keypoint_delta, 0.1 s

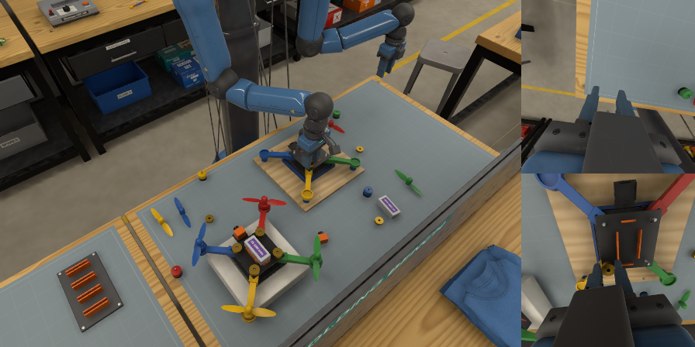R 155 834 711, 0 100 0, 73 0 69, 24. L 478 810 1148, 0 100 0, -79 0 -62, 33. Base. Camera 1720, 0 78 62, 100 0 0

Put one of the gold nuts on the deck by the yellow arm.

R500504500518499516483500483 B500500500
